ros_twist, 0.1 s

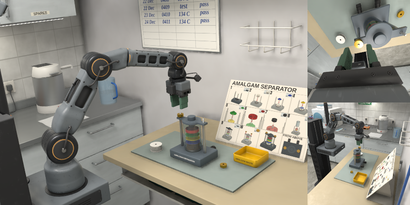R 560 -132 239, 1 -1 -100, -6 -100 0, 40. Base. Camera -456 -1121 690, 63 72 -29, 73 -68 -9

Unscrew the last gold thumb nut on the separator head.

twist: {linear: {x: 0.002, y: 0.001, z: -0.108}, angular: {x: 0.00, y: 0.00, z: 0.00}}
gripper: {position: 0.040}
cmd_vel: {linear: {x: 0.000, y: 0.000}, angular: {z: 0.00}}
